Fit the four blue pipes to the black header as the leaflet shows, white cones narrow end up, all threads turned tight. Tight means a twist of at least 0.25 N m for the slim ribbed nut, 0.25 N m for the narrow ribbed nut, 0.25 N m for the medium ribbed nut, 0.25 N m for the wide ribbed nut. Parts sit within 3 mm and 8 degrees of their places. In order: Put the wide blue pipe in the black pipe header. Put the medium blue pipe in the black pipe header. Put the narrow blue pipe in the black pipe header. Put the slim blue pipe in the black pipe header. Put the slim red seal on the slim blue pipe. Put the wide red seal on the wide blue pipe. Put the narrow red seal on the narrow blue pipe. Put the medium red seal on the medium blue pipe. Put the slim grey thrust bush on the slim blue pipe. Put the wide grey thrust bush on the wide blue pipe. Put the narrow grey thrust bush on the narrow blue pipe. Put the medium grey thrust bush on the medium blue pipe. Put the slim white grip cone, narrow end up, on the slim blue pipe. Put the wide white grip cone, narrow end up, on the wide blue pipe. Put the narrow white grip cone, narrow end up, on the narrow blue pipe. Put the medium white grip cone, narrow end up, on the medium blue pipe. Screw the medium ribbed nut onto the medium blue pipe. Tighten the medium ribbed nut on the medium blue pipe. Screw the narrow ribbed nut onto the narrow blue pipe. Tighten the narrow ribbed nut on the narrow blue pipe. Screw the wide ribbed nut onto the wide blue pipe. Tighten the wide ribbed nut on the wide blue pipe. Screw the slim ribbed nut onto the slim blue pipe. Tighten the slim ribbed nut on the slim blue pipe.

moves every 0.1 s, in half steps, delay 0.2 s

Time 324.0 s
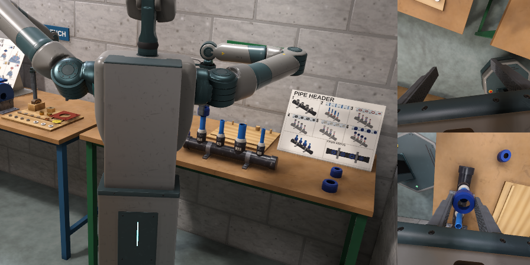C521 R516638660500600500538500593050e600571645 L345642682500600500600500507128e323535609

R502532498e500514502
R500524498
R500522498
R500532498
R502540498
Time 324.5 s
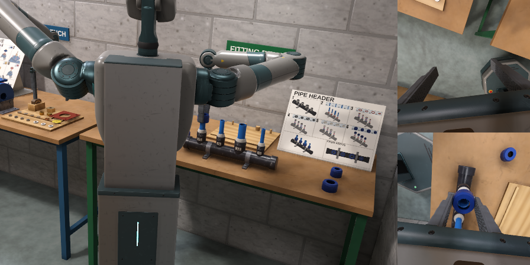C521 R517646660500600500538500593050e600575645 L345642682500600500600500507128e323535609

R502546498
R502546498
R500540498
R500532498
R500522498
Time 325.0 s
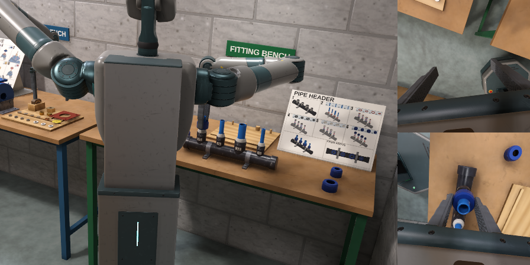C521 R517654660500600500538500593050e600580646 L345642682500600500600500507128e323535609

R500514498
R500508498
hold
hold
hold
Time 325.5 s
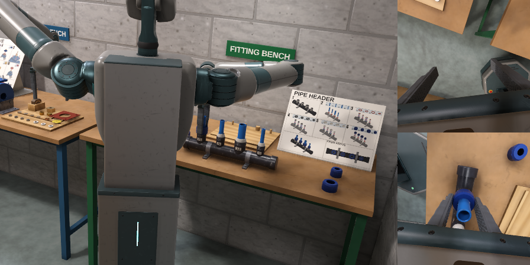C521 R516659660500600500538500593050e600583646 L345642682500600500600500507128e323535609

R502502498500546500500e502496500
R502500498500592500500
R502500498500632500500
R502500498500646500500
R502500498500650500500e500506500
